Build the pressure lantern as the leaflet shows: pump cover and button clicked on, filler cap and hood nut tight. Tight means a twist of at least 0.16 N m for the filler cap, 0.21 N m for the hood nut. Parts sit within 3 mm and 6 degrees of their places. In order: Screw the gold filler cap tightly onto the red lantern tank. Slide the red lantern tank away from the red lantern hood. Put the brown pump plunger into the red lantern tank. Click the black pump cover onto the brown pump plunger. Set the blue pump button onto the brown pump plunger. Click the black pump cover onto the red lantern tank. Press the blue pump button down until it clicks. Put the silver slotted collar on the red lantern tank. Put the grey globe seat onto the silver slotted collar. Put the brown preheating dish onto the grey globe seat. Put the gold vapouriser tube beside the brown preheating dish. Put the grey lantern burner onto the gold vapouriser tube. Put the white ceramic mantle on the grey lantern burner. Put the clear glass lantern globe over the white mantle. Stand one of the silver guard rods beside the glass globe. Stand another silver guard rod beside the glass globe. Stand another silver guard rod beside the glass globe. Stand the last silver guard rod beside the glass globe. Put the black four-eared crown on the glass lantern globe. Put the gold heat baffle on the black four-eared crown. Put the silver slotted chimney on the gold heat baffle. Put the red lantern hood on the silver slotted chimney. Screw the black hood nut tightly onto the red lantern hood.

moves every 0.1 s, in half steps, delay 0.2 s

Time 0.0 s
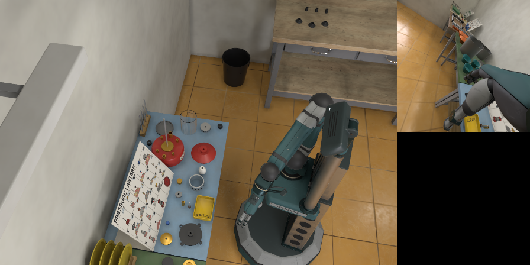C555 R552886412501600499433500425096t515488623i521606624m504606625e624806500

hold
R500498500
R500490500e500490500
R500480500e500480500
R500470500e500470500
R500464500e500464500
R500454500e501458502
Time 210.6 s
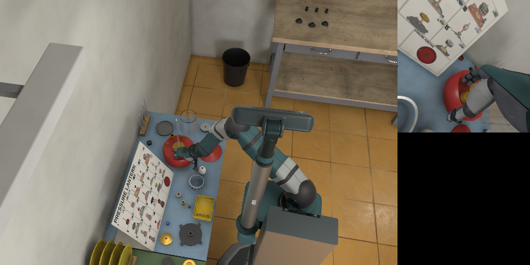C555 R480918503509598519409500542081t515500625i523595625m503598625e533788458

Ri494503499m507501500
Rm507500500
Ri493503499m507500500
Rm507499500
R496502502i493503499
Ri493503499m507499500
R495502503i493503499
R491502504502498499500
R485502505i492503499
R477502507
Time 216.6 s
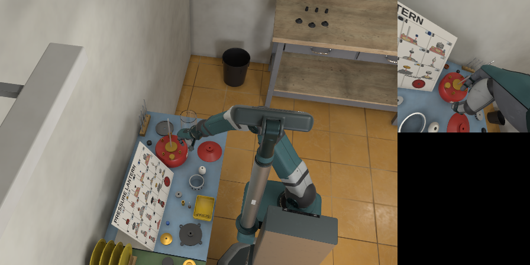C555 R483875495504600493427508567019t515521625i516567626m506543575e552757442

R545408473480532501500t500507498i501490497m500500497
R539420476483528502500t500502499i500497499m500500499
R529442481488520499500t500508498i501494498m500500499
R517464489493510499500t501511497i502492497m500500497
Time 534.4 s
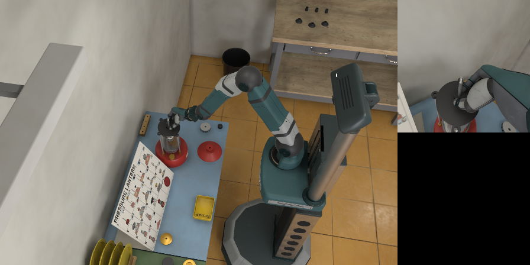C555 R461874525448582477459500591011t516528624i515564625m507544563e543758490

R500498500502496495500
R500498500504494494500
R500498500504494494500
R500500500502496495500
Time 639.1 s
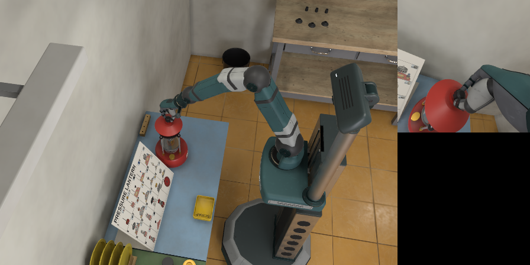C555 R460860525495600492417500556012t515528624i515565625m507545563e550752485

R504500503492514506500
R503498501492512506500
R503500501494510505500
R503500501496508504500
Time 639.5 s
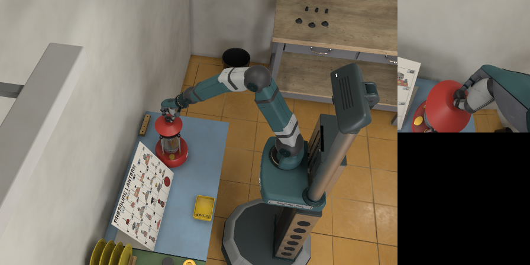C555 R460860525490599488423500564012t515528624i515565625m507545563e550752485

hold
hold
R501500502498502501500
R503500501496504502500
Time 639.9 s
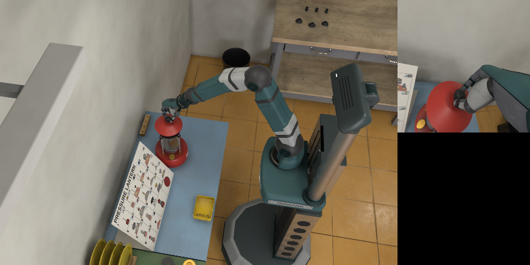C555 R460860525486598485427500568012t515528624i515565625m507545563e550752485

R503500501496508504500
R503500501495510507500
R503500501493514508500
R503500501491514509500
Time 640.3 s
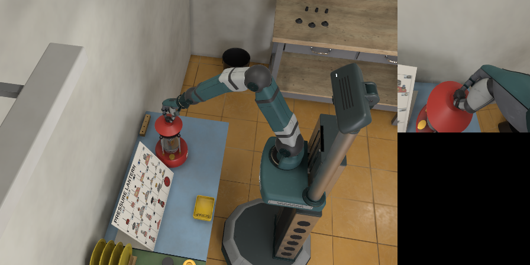C555 R461861525484597484429500570012t515528624i515565625m507545563e550752485

R503500501493514508500
R503500501493512508500
R503500501495510507500
R503500501
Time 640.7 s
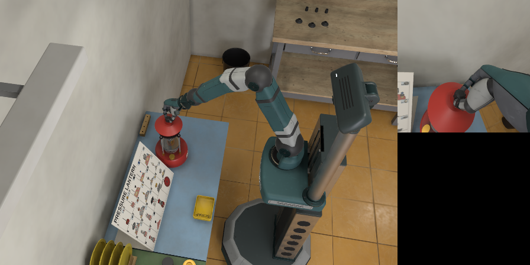C555 R461861525477595481436500576012t515528624i515565625m507545563e551751485

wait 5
Rt500508498i501492498
R502498499t501500500i500499500
R502496499t500498500i500502500
Rt500496500i500504500
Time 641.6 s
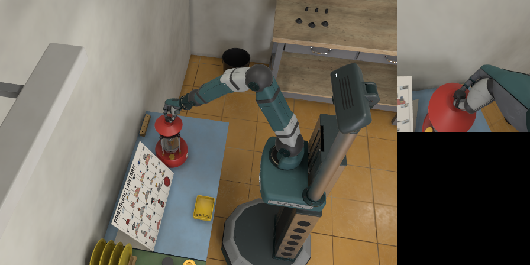C555 R461860525473594479439500579013t515527624i515565625m507545563e551751485

R500500500502498499500t500493500i500507500m500499503
R498502501504494496500i500507500m500499507
R497502499507486492500t500496500i500504500m500498507
R496500497512480488500t500499500m499499507
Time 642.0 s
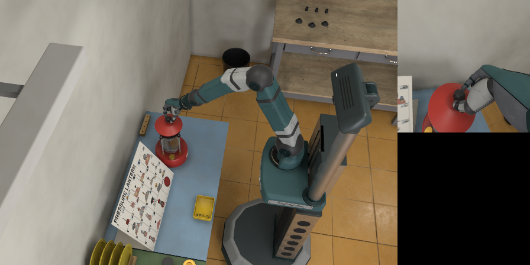C555 R461860525474594480438500579021t515522624i515571625m507544564e552751485

R496498497514474484500m499500505
R495498498516472483500
R495498498517470485500
R496498497518468487500m500501501
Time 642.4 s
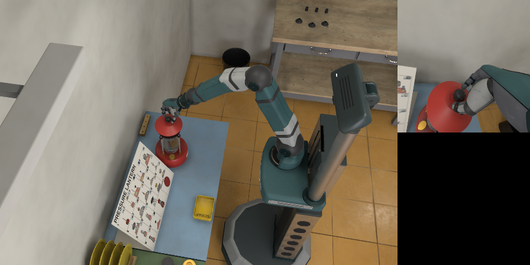C555 R461860525486598485427500568024t515520624i515574625m506543573e551751485

R498498496518468487500
R496500497519468488500
R496500496520468490500m500500501
R497500495520468490500
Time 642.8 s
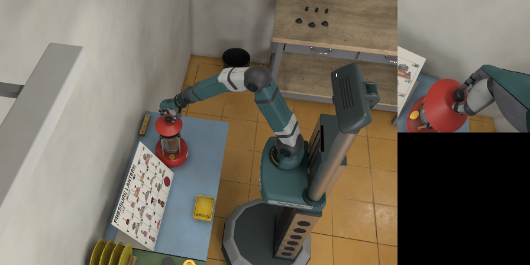C555 R461860525498600496414500551024t515520624i515574625m506544574e550752485

R500500496521468492500
R500500496521468494500
R499500494521468494500
R499500494522470496500
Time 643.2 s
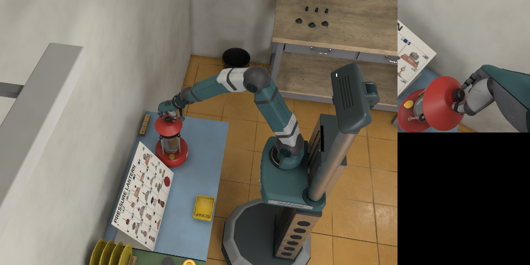C555 R460860525503599511405500530024t515520624i515574625m506543574e549752484

R500502496523470497500
R502502495523470497500
R500500496521474498500
R501500497520478499500
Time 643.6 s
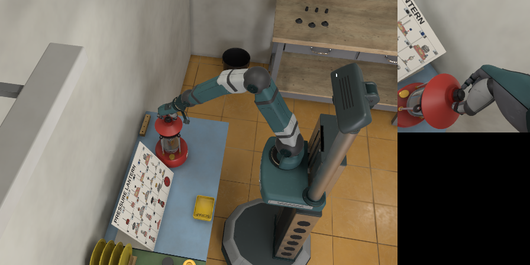C555 R460860524502596528400500508024t515520624i515574625m506543574e549752483

R501500497516484501500
R501500497510488502500
R501502497504494500500
hold
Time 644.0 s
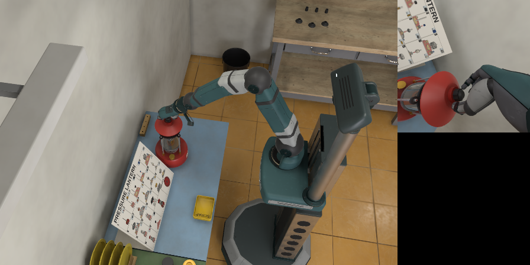C555 R460860524497592540400500494024t515520624i515574625m506543574e550751482

R500500500
hold
Rt500505500i500495500
hold
Ri500495500
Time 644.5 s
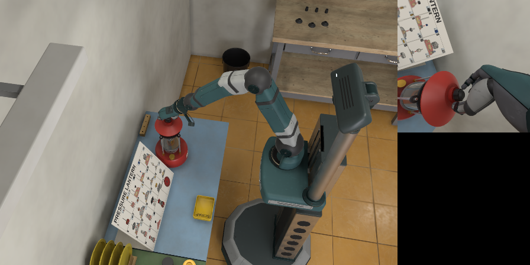C555 R460860524497591541400500492024t515520624i515574625m506543574e550751482

Rt500504500i500495500
Rt500504500i500495500
Ri500495500
Ri500496499
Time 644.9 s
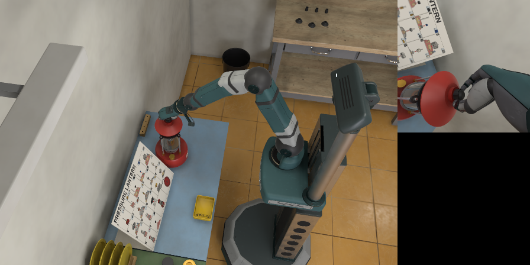C555 R460860524497591541400500492016t515525624i515568626m506543574e550751482

Rt500508498i501490497m500500498
Rt501515496i502484495m500500497
Rt501516495i502483495m500500497
Rt501517495i503483495m500500497
R500500500498502501500m500500497
R500500500497502499500m500500497
R500500500495506498500m500500497
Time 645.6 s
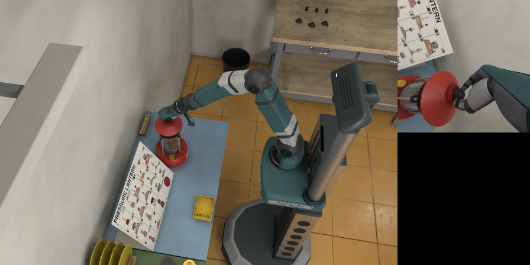C555 R460860524497591541400500492012t515527624i515566625m506544570e550751482

R500500500493508499500
R499498503491510500500m500500497
R499498503489512501500
R499498503487514500500m500500497
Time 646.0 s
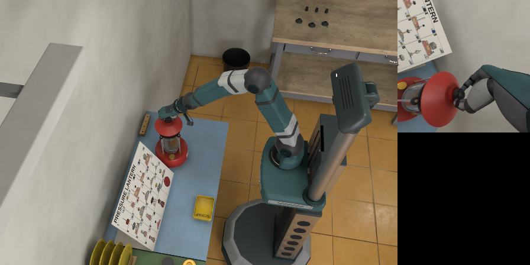C555 R460860524499593537400500497012t515528624i515566625m506544567e550751482

R499498503487514500500
R499500503489514501500t502511497i501488497m500501498
R501500502489514501500t502507499i500493499
R502498504489514501500m500501499
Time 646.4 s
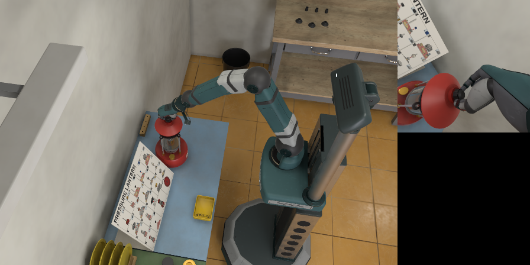C555 R460860524502596529400500506012t514527624i516565625m506544564e549752483

R500500504489514501500
R500500504490514503500i501492498
R501500502492512502500
R501500502494508501500
